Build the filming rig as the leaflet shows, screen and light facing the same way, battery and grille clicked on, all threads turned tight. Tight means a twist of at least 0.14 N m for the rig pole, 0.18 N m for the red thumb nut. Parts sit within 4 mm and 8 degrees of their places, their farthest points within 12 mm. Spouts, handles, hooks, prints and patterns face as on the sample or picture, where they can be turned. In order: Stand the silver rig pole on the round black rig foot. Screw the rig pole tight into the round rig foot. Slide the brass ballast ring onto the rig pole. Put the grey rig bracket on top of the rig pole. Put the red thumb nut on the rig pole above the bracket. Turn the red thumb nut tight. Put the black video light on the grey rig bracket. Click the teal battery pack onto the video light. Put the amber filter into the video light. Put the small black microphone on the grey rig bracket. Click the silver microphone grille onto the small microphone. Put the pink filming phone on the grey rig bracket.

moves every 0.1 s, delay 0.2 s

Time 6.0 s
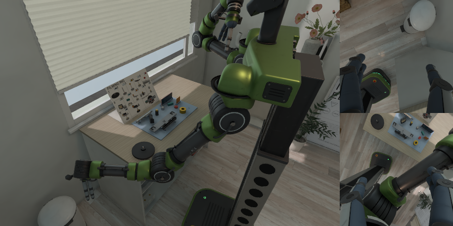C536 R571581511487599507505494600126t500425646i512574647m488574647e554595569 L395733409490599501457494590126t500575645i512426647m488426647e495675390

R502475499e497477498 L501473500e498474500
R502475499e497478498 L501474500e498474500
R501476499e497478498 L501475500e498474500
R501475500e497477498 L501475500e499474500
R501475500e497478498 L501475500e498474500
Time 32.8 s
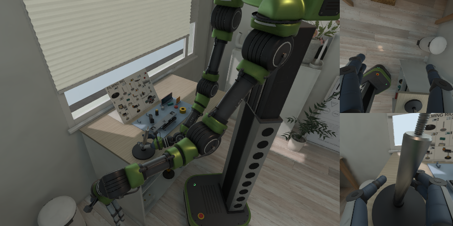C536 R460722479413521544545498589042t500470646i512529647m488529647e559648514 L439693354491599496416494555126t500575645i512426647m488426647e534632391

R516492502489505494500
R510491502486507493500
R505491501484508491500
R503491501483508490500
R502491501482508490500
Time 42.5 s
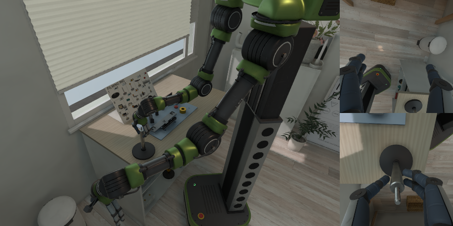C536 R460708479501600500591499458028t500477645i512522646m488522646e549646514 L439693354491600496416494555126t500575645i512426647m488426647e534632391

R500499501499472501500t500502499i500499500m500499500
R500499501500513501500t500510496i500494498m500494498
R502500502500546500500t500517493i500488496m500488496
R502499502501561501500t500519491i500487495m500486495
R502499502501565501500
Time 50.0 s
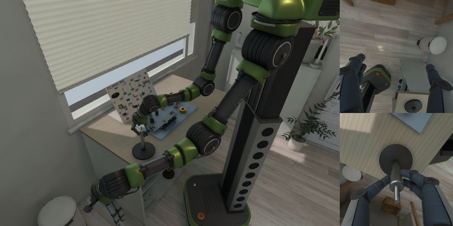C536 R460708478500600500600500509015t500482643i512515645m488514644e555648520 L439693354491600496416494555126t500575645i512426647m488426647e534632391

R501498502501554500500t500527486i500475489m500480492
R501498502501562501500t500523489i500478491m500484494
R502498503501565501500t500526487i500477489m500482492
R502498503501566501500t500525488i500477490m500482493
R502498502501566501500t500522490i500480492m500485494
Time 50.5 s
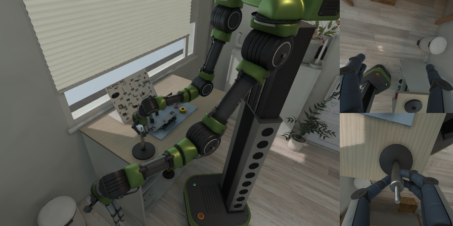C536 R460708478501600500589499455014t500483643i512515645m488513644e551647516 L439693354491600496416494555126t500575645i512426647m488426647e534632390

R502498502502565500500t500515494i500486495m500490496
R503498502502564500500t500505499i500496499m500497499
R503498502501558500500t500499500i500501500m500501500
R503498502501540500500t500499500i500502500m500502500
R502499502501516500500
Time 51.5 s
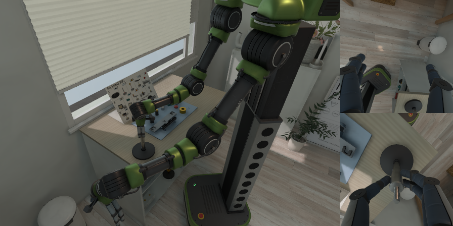C536 R460708479501600500517500401020t500480643i512517646m488517645e536639506 L439693354491600496416494555126t500575645i512426647m488426647e534632391

R500499501499434501500
R500499501499434501500t500501500
R500499501499435501500t500496502i500501501m500503502
R500499500499436501500t500511497i500490497m500493498
R499499500498444501500t500524489i500479491m500482493
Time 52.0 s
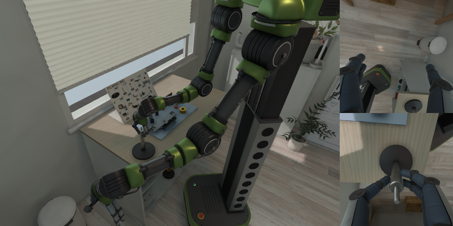C536 R460708479501600501595499470021t500479644i512517646m488516645e552647517 L439693354491600496416494555126t500575645i512426647m488426647e534632391

R499499500499480502500t500533482i500473487m500475488
R500498501499520501500t500528485i500477489m500479490
R501498501500550501500t500522490i500480492m500482493
R501498501500562501500t500516493i500485494m500486495
R501498502501565501500t500517493
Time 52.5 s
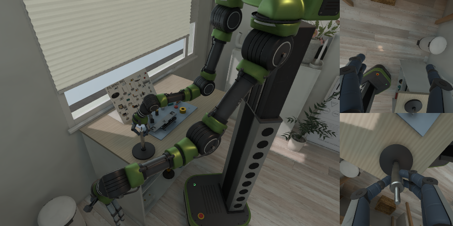C536 R460708479501600500600499496014t500483643i512514645m488514644e555648519 L439693354491599496416494555126t500575645i512426647m488426647e534632390

R501498502501566501500t500519492i500483493m500485494
R501498502502566501500t500521490i500482492m500483493
R501498502502565500500t500516494i500487495m500488495
R502498502501564500500t500506498i500495498m500495498
R502498502501561500500t500499500i500501500m500501500
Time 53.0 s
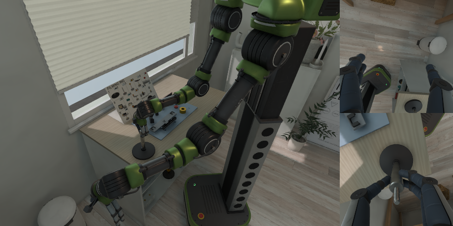C536 R460708479500600500551500414015t500482643i512514645m488514645e544644511 L439693354491599496416494555126t500575645i512426647m488426647e534632391

R502498502501544500500t500498500i500502500m500502500
R502498502501522500500
R501499502500489500500
R500499502500461500500
R500500501500443500500
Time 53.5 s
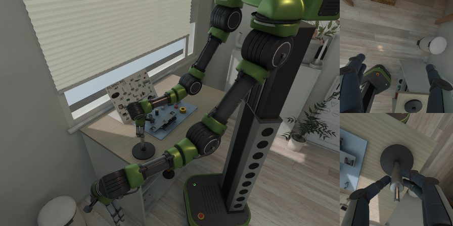C536 R460708479500600501487501401020t500480644i512516646m488517645e532637505 L439693354491600496416494555126t500575645i512426647m488426647e534632391

R501499501500436500500t500502500
R501500501500434500500
R500499501499434500500t500503500
R500499501499435501500t500503499
R500499500499435501500t500497501i500500501m500503501
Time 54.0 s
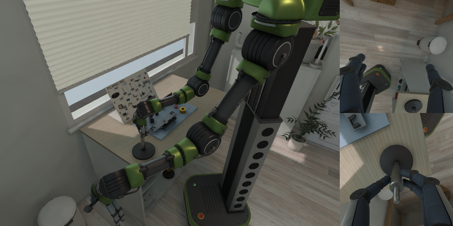C536 R460708479501600501567500426019t500480644i512517646m488517645e544644510 L439693354491599496416494555126t500575645i512426647m488426647e534632391

R501500500499436501500t500508498i500493498m500494499
R500499500499438501500t500522491i500482493m500483494
R500499501499455502500t500533482i500474487m500474488
R500499501499476502500t500529484i500476488m500479490
R500498501499492501500t500525487i500478490m500481492
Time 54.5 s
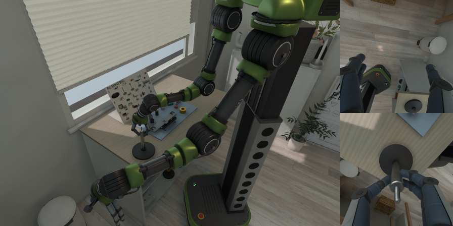C536 R460708478500600501599499513015t500483644i512515646m488514645e555648519 L439693354491600496416494555126t500575645i512426647m488426647e534632391

Rt500519492i500482493m500486495
Rt500513495i500487496m500490497
R500498501500501500500t500512496m500491497
R501499501500517500500t500514495i500486495m500489496
R501499501500537500500t500515494i500485494m500488496
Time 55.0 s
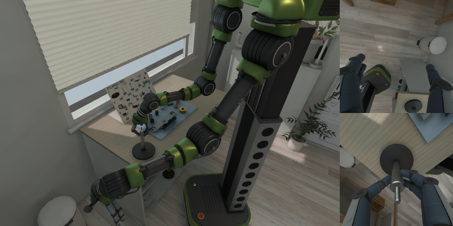C536 R460708478500600500597500525015t500483644i512516646m488515645e556649521 L439693354491599496416494555126t500575645i512426647m488426647e534632390

R501499501500555500500
R501499502501562501500t500510497i500490497m500493498
R501499502501565501500t500511496
R501499502501565501500i500489496m500492497
R501499502501566500500
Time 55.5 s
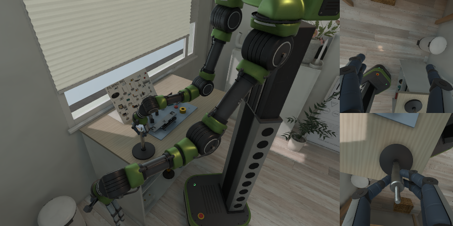C536 R460708479500600500593500462016t500482644i512515646m488514646e552647517 L439693354491599496416494555126t500575645i512426647m488426647e534632391

R501499502501565500500t500510497i500491497m500493498
R502499502501565500500t500504499i500496499m500497499
R502499501501563500500t500499500i500501500m500501500
R502499502501548499500t500498500i500502500m500502500
R502498502501528498500t500498500i500503500m500503500
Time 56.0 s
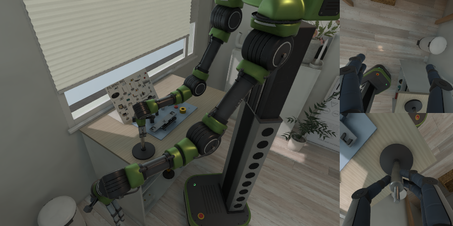C536 R460708479499600500519500402017t500481645i512515646m488515646e539641508 L439693354491599496416494555126t500575645i512426647m488426647e534632391

R502499502500496498500t500498500
R501499502499466499500i500502500
R501500502499445500500t500501500i500501500
R501499501500437500500t500501500i500503500m500503500
R501499501500435500500t500499500
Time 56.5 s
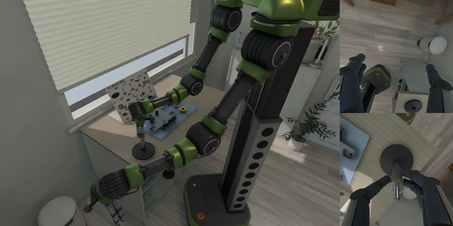C536 R460708479500600500511500401023t500478645i512519646m488518646e534639506 L439693354491600496416494555126t500575645i512426647m488426647e534632391

R500499501500435500500m500503500
R500500501499435501500t500498501m500502501
R500500501499435501500t500500501i500499500m500500501
R501500501499436501500t500504500i500496500m500496500
R501499500499438501500t500502500i500499500m500499500
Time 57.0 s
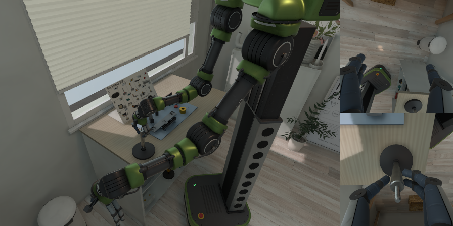C536 R460708479501600500589499455027t500477645i512521646m488521646e548646514 L439693354491600496416494555126t500575645i512426647m488426647e534632391

R500499501499464501500t500514495i500489497m500489497
R500499501499505501500t500506498i500496499m500495499
R501499502500541500500t500515494i500488496m500488496
R501499502501559500500t500516493i500487495m500488495
R501499502501564501500t500517493m500488496
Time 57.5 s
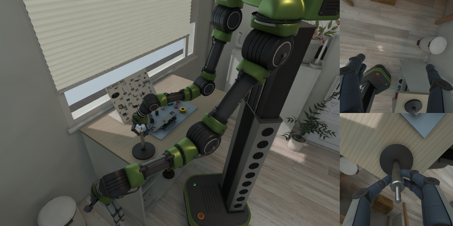C536 R460708479501600500600499494017t500483644i512517646m488516646e554648519 L439693354491599496416494555126t500575645i512426647m488426647e534632390

R501499502501566501500t500515494i500489496m500490497
R502498502501566501500
R502498502501565500500
R502499502501564500500t500508497i500494498m500495498
R502498501501563500500t500501500i500499500m500499500
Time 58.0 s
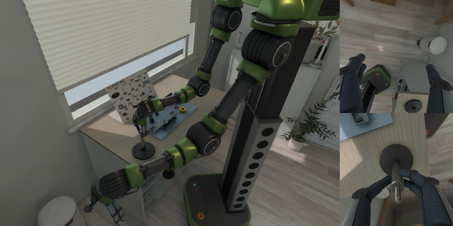C536 R460708479500600499558499419016t500483644i512516646m488515646e545645512 L439693354491599496416494555126t500575645i512426647m488426647e534632391

R502498501501552500500t500499500i500502500m500501500
R502498501501532500500t500498500i500503500m500503500
R501499502501503499500
R500499502500471499500
R500500501499449500500
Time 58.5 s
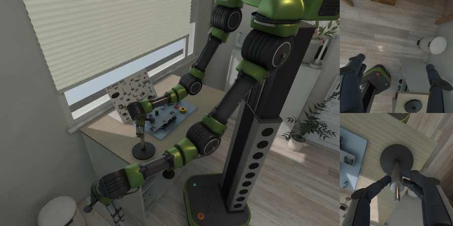C536 R460708479500600500487500401021t500480645i512518646m488518646e533638505 L439693354491600496416494555126t500575645i512426647m488426647e534632391

R501500501499438500500
R501499501500435501500i500501500m500501500
R500499501500435501500
R500499501500435501500m500501500
R500500501499435500500
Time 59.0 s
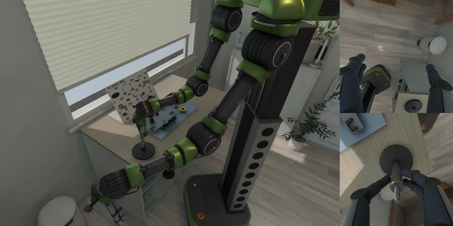C536 R460708479501600500561500421022t500480644i512520646m488519646e543643510 L439693354491599496416494555126t500575645i512426647m488426647e534632391

R500499500499436500500t500498501i500501501
R500499500499437501500t500507498i500494499m500494499
R500499501499457502500t500521491i500484494m500484494
R500499502500497501500t500532482i500474488m500474488
R501499502500534500500t500527485i500478490m500479490
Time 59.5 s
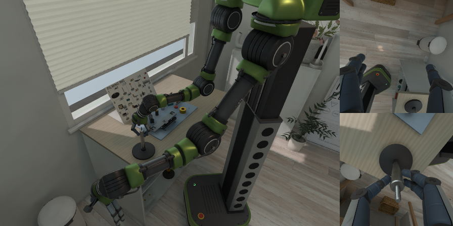C536 R460708478500600500599500511016t500483644i512517645m488516645e555648520 L439693354491600496416494555126t500575645i512426647m488426647e534632390

R501498502500556500500t500523488i500480492m500482492
R502498502501564501500t500522489i500481493m500482493
R502498502501566501500
R502498502502566501500i500482493m500483494
R502498502501566501500t500521490m500484494
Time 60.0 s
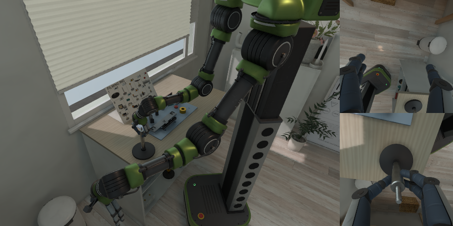C536 R460708479501600499588499452014t500484643i512516645m488515645e551647516 L439693354491600496416494555126t500575645i512426647m488426647e534632391

R503498502502566500500t500513494i500489496m500490496
R503498501501565500500t500502499i500498499m500498499
R503498501502556500500t500499500i500501500m500501500
R502498502502537500500t500499500i500502500m500502500
R502498502501510499500i500502500
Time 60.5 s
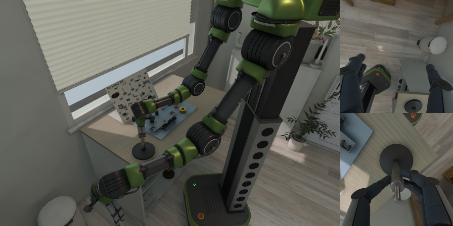C536 R460708479500600499508499400017t500482643i512516645m488515645e537640507 L439693354491599496416494555126t500575645i512426647m488426647e534632391

R501499502500477499500
R501499501499452499500
R501499501500439500500
R500499501500436501500t500501499
R500499501500435501500
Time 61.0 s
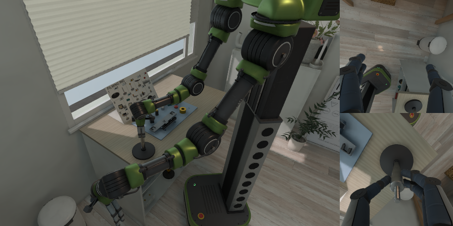C536 R460708479501600500531499405020t500481644i512519645m488517645e539641508 L439693354491599496416494555126t500575645i512426647m488426647e534632391

R500500501499435500500
R500500501499435500500t500502499
R500500500499436501500t500498502i500501501m500501501
R501499500499437501500t500512497i500489497m500490497
R501499501499444501500t500525488i500479491m500479491
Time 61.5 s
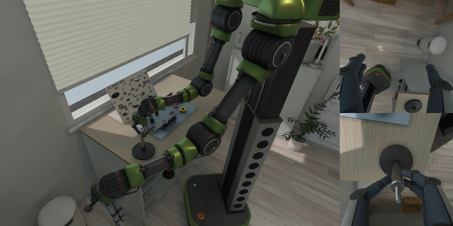C536 R460708479501600500597499475020t500481643i512519646m488517645e552647517 L439693354491600496416494555126t500575645i512426647m488426647e534632391

R500499501499463501500t500531482i500474488m500475488
Rt500527485i500477490m500478490
R500498501499495501500t500526487
Rt500524488m500479492
Ri500478491m500480492
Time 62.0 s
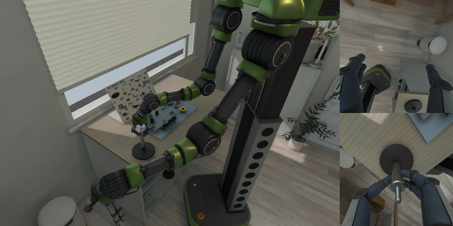C536 R460708478500600500597500526014t500484643i512516645m488514645e555648520 L439693354491599496416494555126t500575645i512426647m488426647e534632390

R500498502500507500500t500523489i500479492m500481492
R500499502500526500500t500522489i500480492m500482492
R500499503500545500500t500521490i500481492
R500499503501559500500t500520491i500482493m500484493
R500499503501564501500t500519491i500483493
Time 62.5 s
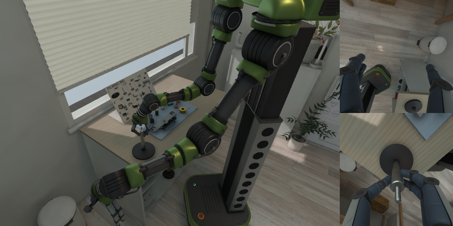C536 R460708478500600500600500510014t500484643i512516645m488514645e555648520 L439693354491599496416494555126t500575645i512426647m488426647e534632390

R500499503501565501500t500519492m500485494
R501499503501565502500
R501499503501565501500t500518492i500484494
R501499503501565501500t500513495i500488496m500489496
R501499503501564500500t500504499i500497499m500497499
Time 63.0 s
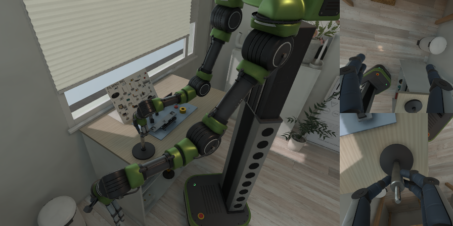C536 R460708479500600500557500418015t500483643i512516645m488514645e544644510 L439693354491599496416494555126t500575645i512426647m488426647e534632391

R502498503501559500500t500499500i500501500m500501500
R502498503501541500500t500498500i500502500m500502500
R502498502500516499500
R501499501499483499500
R501499501499457499500t500501499
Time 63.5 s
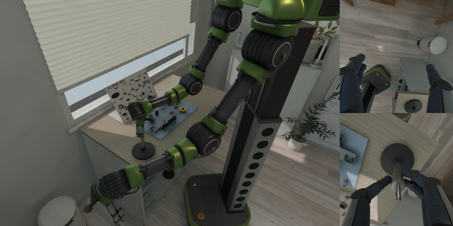C536 R460708480499600501487501401020t500481644i512520646m488518646e532638505 L439693354491600496416494555126t500575645i512426647m488426647e534632391

R501500501499441500500
R502500501499435500500t500501500i500498499
R501500501499434500500m500498499
R501500501500434500500i500498499
R501500501499434501500i500499500
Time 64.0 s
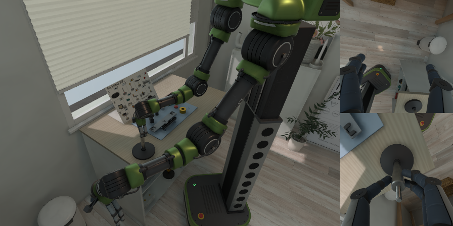C536 R460708479500600500554500416020t500482643i512520646m488518646e541643509 L439693354491600496416494555126t500575645i512426647m488426647e534632391

R501500500499434501500t500495502i500498501m500502501
R501499500499435501500t500504499i500496499m500496499
R500499501499443501500t500519492i500486495m500485495
R499499501499479501500t500531483i500477490m500475489
R500499501499520501500i500480491m500476489
